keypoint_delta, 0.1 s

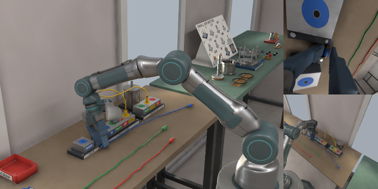R -151 795 1364, 28 94 -21, 77 -35 -53, 21. Camera 1664, 0 39 92, 100 0 0

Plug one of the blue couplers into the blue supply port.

R502505499500500500500500500
